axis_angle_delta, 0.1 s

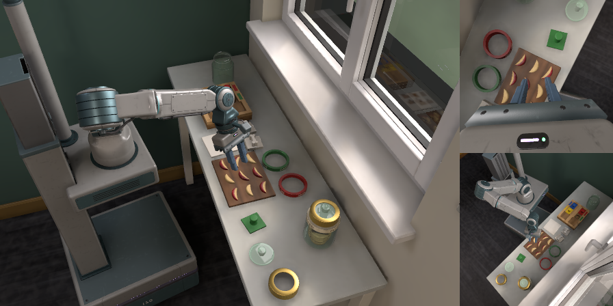R 380 -325 118, 11 -35 -93, -94 -34 1, 36. Base. Camera -58 -1118 1079, 32 63 -71, 89 -46 -1

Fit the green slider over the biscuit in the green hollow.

position: -2.1 -5.2 -0.1; rotation: -0.95 -0.30 0.00 2.1
base: 0.0 0.0 0.0
